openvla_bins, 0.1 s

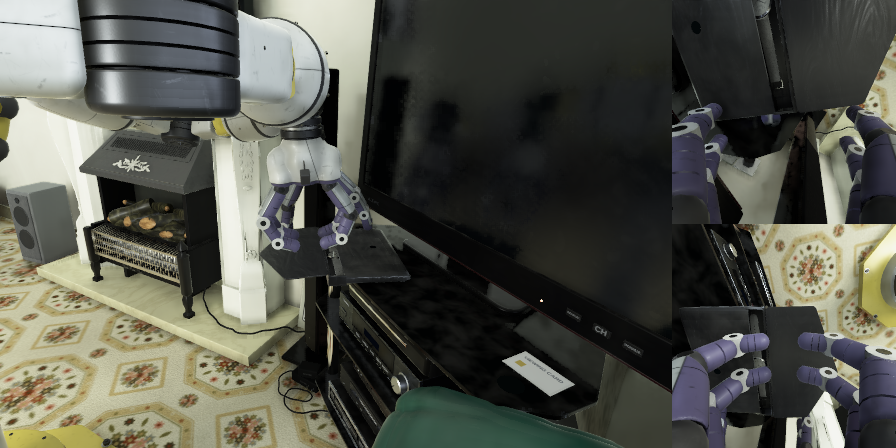R -59 47 895, 4 94 35, -99 8 -9, 41, tips 30 -34 211, 29 33 211, -29 33 211, -29 -34 210. L -27 5 1147, 17 94 28, -98 14 13, 202, tips 29 117 235, 29 -117 235, -29 -117 235, -29 117 235. Camera 413, 3 -94 -34

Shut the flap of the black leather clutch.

119 129 127 130 133 116 52 128 128 128 128 128 128 128 128 128 128 128 128 128 128 128 128 128 128 244 128 128 128 128 128 128 128 128 128 128 128 128
